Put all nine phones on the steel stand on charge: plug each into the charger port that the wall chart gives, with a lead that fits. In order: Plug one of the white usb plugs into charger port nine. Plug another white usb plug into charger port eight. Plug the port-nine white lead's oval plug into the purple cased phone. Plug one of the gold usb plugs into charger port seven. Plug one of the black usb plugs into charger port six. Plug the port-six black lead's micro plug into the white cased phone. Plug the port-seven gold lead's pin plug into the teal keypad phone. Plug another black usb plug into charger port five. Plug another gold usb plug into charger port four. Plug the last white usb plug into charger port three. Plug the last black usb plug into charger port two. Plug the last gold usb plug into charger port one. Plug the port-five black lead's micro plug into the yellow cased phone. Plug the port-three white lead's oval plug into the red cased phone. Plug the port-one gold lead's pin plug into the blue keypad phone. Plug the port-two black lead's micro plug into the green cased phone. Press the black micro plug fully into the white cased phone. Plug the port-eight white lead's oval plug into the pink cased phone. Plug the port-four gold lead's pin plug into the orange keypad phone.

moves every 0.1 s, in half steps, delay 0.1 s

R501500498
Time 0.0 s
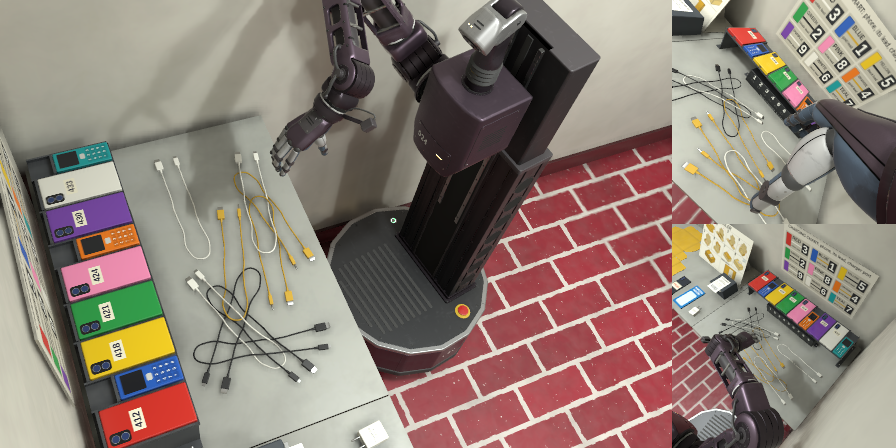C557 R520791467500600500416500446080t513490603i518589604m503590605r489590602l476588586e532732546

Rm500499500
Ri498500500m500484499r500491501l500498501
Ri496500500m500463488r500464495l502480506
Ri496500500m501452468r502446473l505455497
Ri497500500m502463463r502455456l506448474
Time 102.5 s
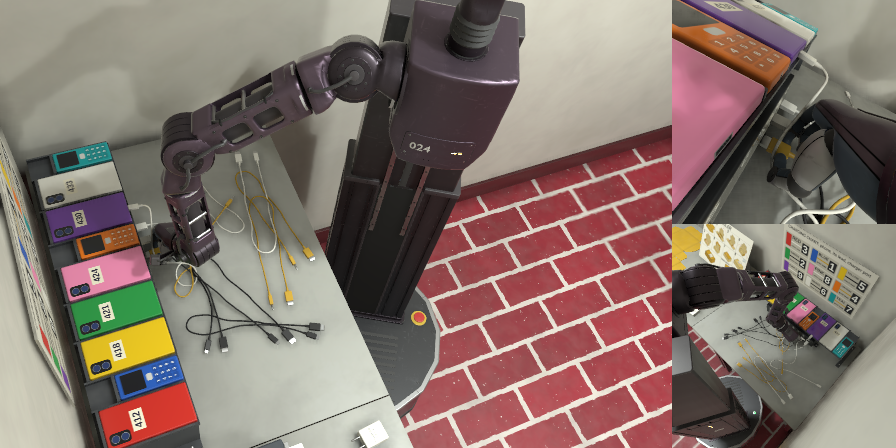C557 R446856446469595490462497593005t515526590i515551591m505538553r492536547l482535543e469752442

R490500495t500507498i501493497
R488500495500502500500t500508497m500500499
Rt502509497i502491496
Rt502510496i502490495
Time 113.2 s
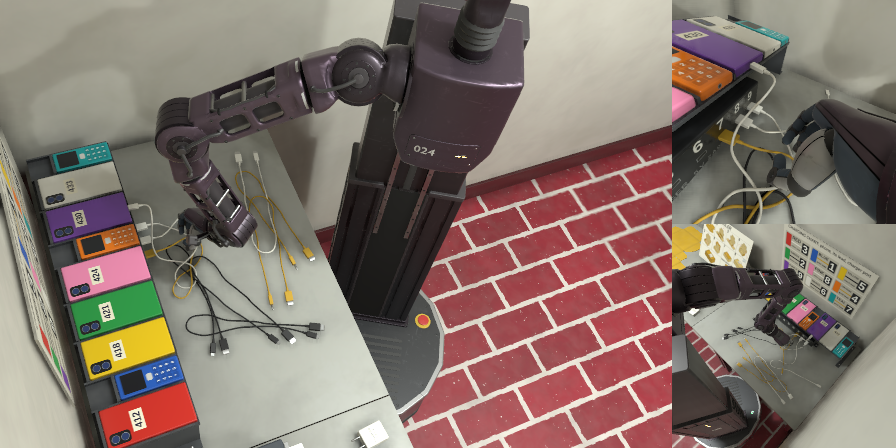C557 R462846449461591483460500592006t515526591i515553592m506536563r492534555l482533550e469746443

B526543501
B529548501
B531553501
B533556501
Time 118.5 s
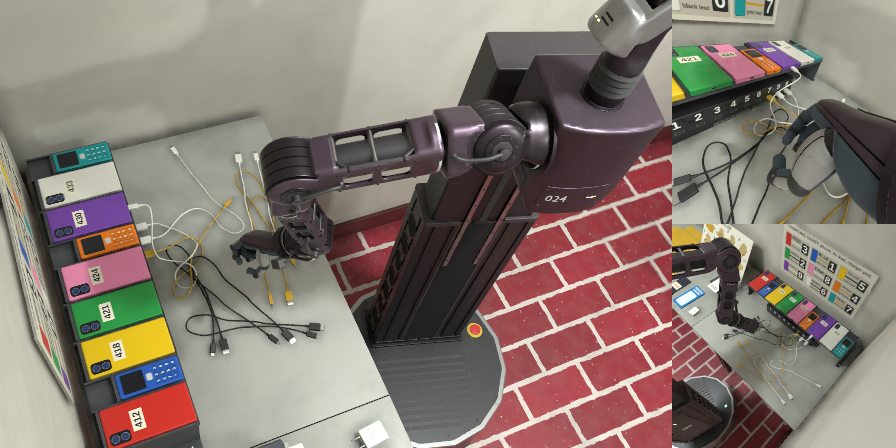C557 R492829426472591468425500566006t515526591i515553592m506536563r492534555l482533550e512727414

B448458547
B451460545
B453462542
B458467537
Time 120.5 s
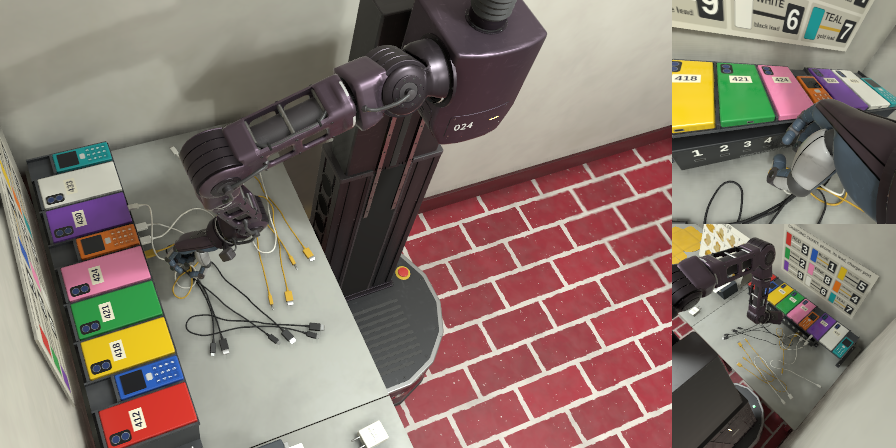C557 R466832421489591459403500526006t515526591i515553592m506536563r492534555l482533550e482731418

R529520474500464500500
R529518474500464500500
R528518476499464502500
R528520476499466502500
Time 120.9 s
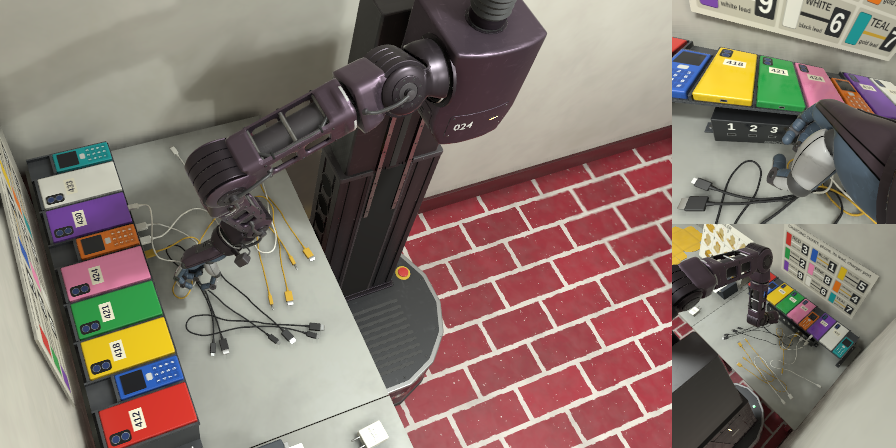C557 R472836415500591458400500501006t515526591i515553592m506536563r492534555l482533550e484736417

R529522474500464500500
R529522474500466500500e507522504
R524520478500470500500e503516507
R522518481500474500500e502516508
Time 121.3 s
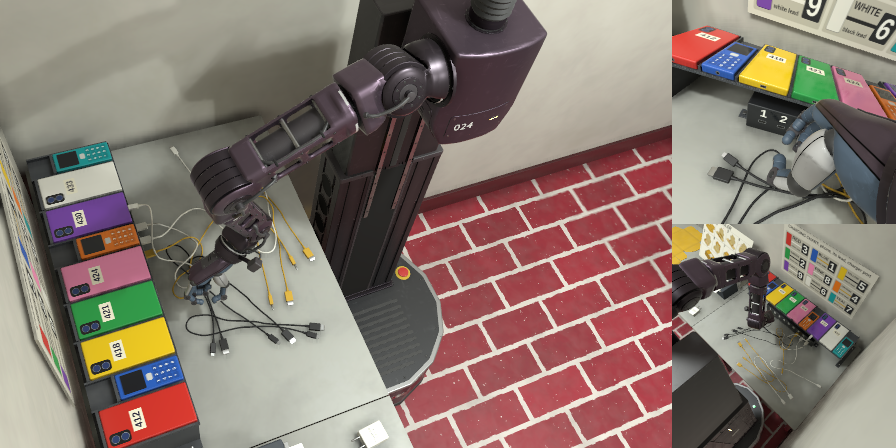C557 R478841410510591459403500476006t515526591i515553592m506536563r492534555l482533550e486740417

R520516484500480500500
R517514485500488500500
R511508491
R505502496
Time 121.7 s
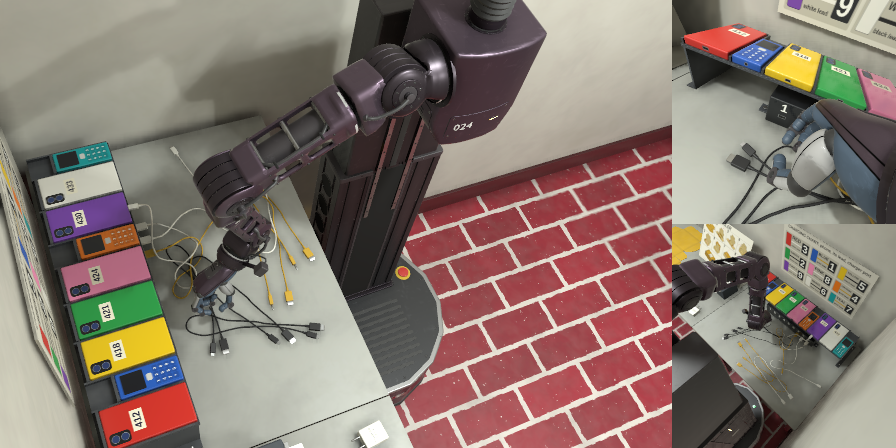C557 R482844407515591461407500464006t515526591i515553592m506536563r492534555l482533550e487743417

hold
hold
R509508482500496500500t500498500i500502500
R517518463500490500500
R524532446500486500500
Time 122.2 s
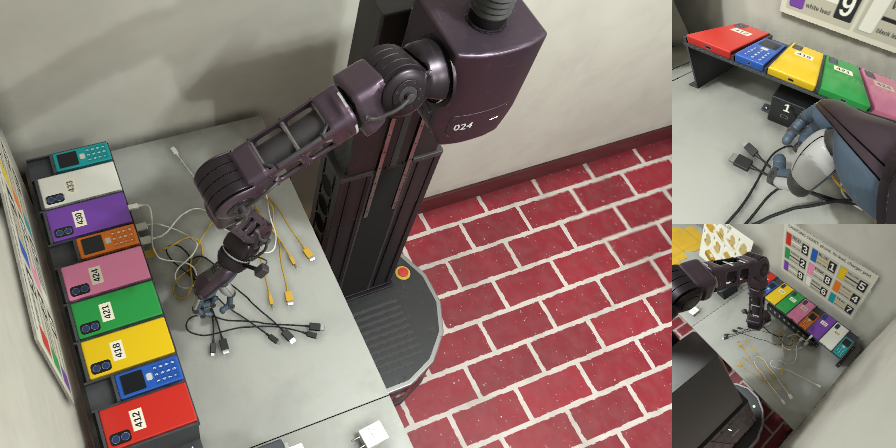C557 R482845406515591461407500463006t515526591i515554592m506536563r492534555l482533550e488744417

R526544440500482500500
R522550450500484500500
R516548469500486500500
R508540484
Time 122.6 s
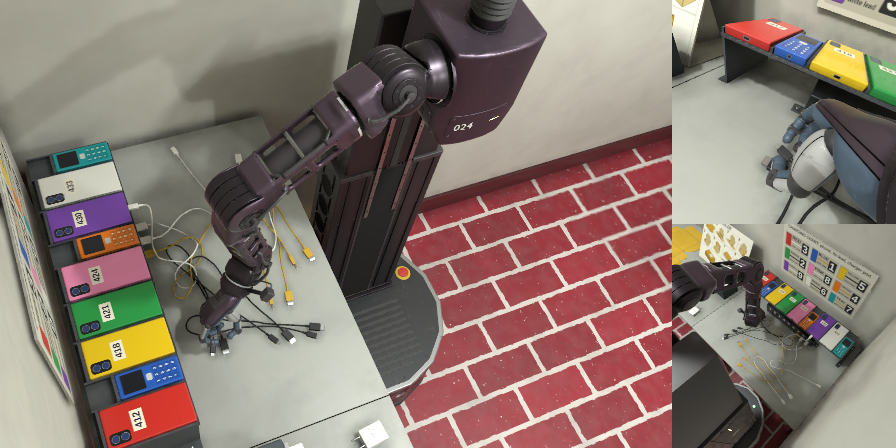C557 R487854395520590462412500453009t515524591i515555592m506536563r492534555l482533550e493750415

R504532493499496502500
R504522498
R503514499
R502508501
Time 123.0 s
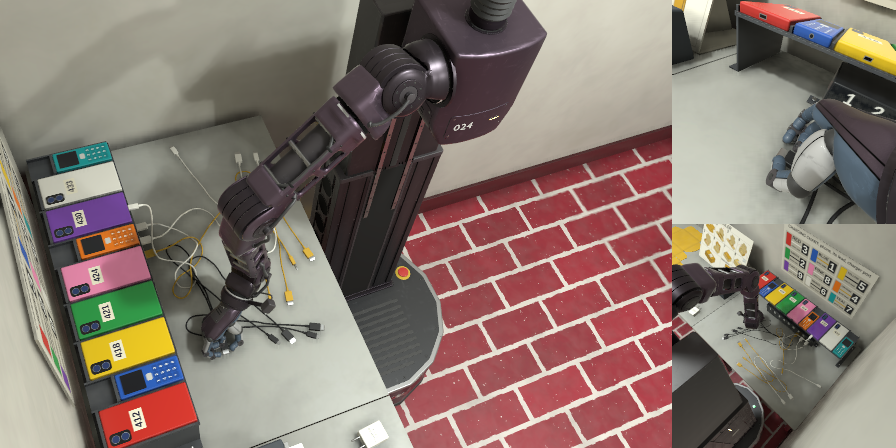C557 R488861392521590463414500449009t515524591i515555592m506536563r492534555l482533550e497757416

hold
hold
Rt500505500i500496501
hold
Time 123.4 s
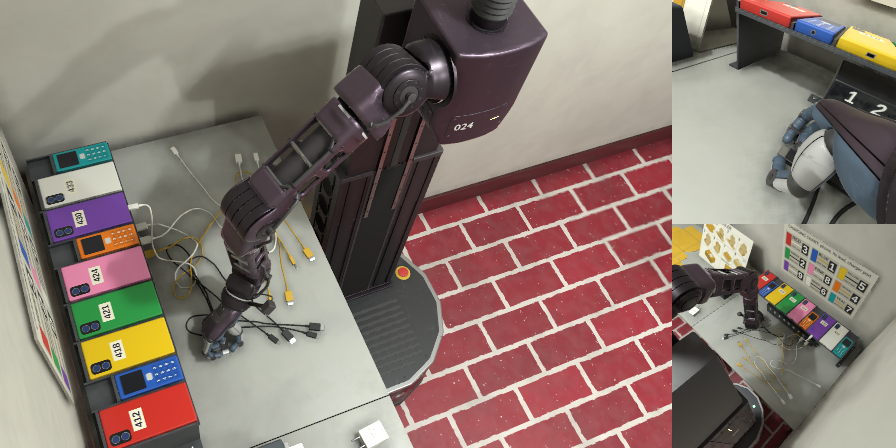C557 R488862392521590463414499450009t515524591i515555591m506536563r492534555l482533550e498758416

Ri500496501
R503502502501500498500i500495500
Rt500496500i500495500
Rt500499499i500498499m500500499
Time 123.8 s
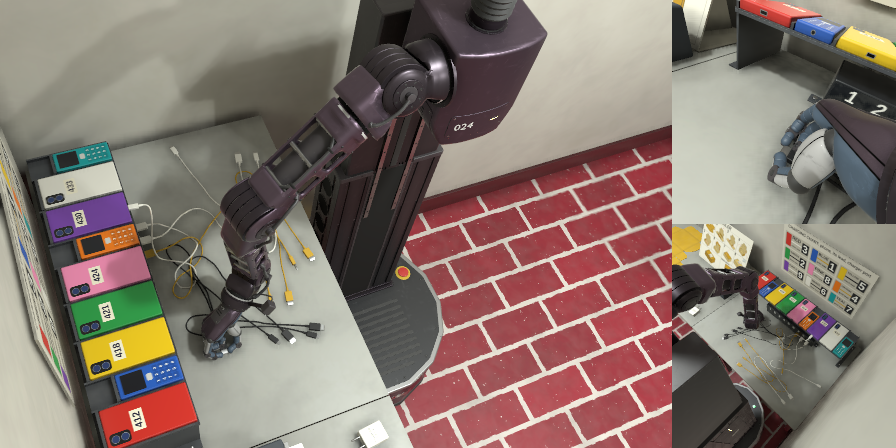C557 R487862392521590463414499450002t515528591i515551592m506536563r492534555l482533550e498758416

Rt500502497i500497497m500500498r500500498l500500499
Rt501507497i501496497m500500497l500500498
R506500502r500500497
R519498503t500505499i501495499m500500497l501500498
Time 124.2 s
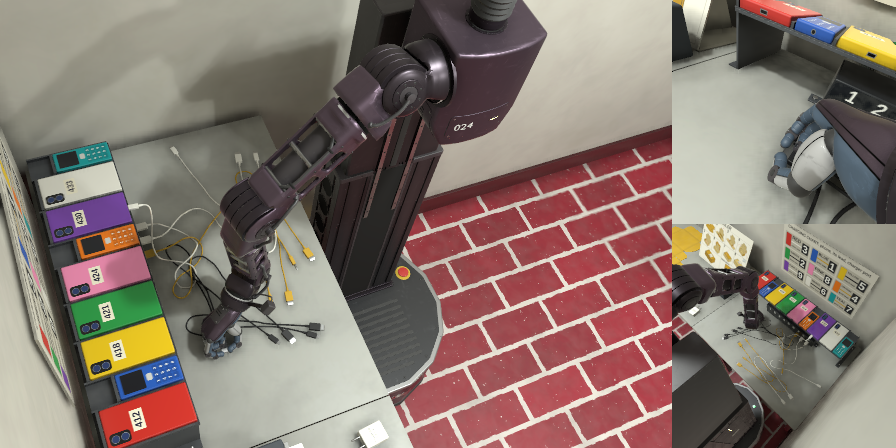C557 R487862392521590463414500450000t515529589i516547590m506536561r492534554l482533549e498758416

R532496502m500500497r500500498l501500498
R532498502t500503499i500496499r500500498
R526502501t500503499i500496499m500500497r500500498l500500498
Rt500504499r500500498l500500498
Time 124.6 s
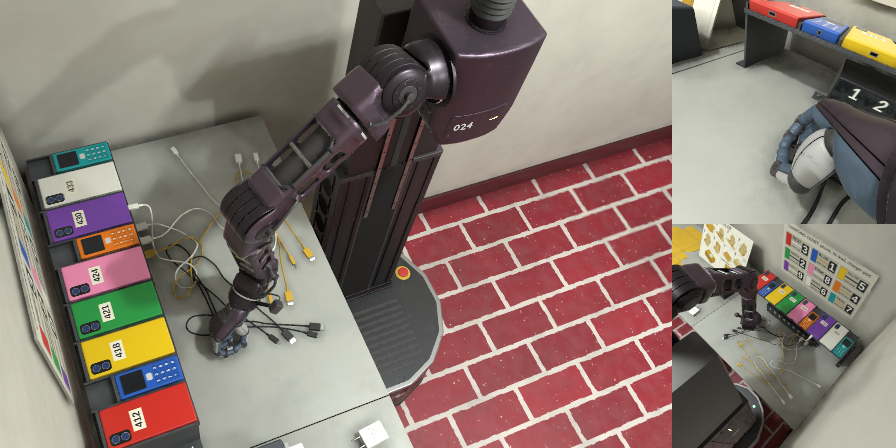C557 R492861393521591463414500450000t515533588i516543589m506536558r492534552l483533546e498758415

Rm500500497r500500498
Ri501496499r500500498l500500498
Rt500503499i500497499m500500498r500501498
Rt500500501i500499500m500501499r500500499
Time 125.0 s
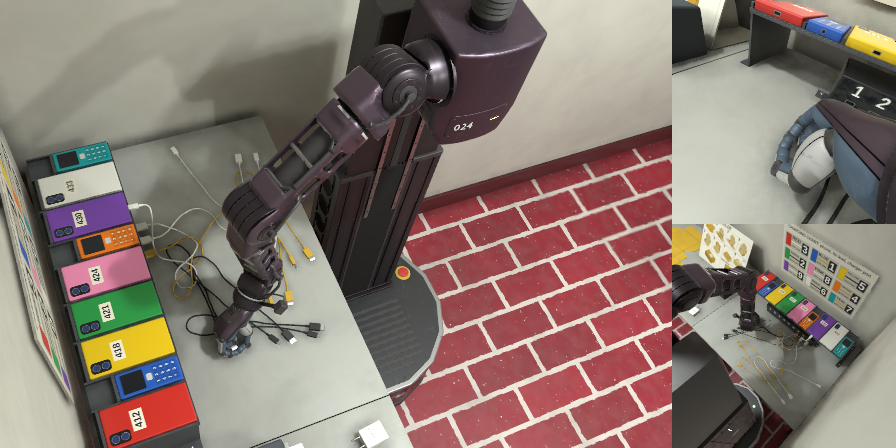C557 R493862393521591463414500450000t515533589i516543590m506536554r492534550l482533544e499758415

Rt500497501i499503501m500501501l500500501
Rt499491502i498512502m500500503r500500503l500499502
Rt499486501i498518501m499500507r500500503l500500504
Rt499486501i498516500m499500505r500500506l500500503
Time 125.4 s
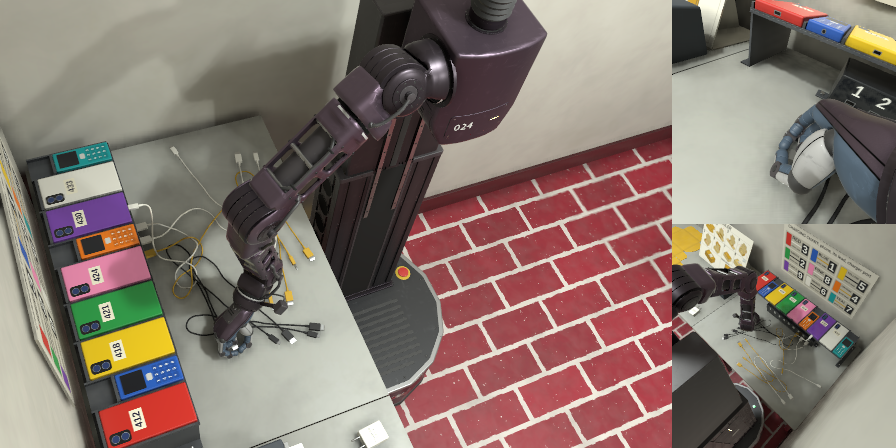C557 R494862393522590463414500450000t515530590i516546592m506537555r492534549l482533544e499758415

Rt499488501i498513499m500500505r500501505l500500502
Rt499491500i499506499m500500503r500501505l500500501
Rr500500504l500500501
Ri500499500r499500503l500500501
